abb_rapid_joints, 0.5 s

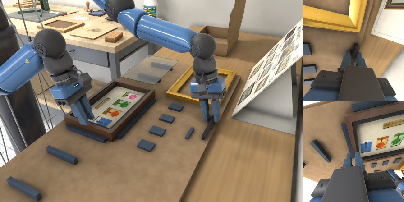R joints -12 -1 126 0 -109 -168, 443 -139 80, 27 6 -96, 0 100 6, 14. L joints -11 53 32 0 -70 100, 748 88 36, 25 -5 -97, 97 0 25, 22. Torso joints 703. Base. Camera 885 -563 515, -40 74 -55, 88 47 -2
T_ROB_R: MoveAbsJ [-11.7,-1.4,126.2,0.3,-108.7,-167.5], vmax, fine, tool0;
T_ROB_R: g_MoveTo 14.1;
T_ROB_L: MoveAbsJ [-10.8,52.8,32.0,0.1,-70.1,100.4], vmax, fine, tool0;
T_ROB_L: g_MoveTo 22.2;
Set_torso [703.4];
Set_base [0.0,0.0,0.0];

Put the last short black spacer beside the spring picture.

T_ROB_L: MoveAbsJ [-10.8,52.7,32.0,0.1,-70.1,100.4], vmax, fine, tool0;
T_ROB_L: g_MoveTo 6.2;
Set_base [0.1,0.0,0.0];
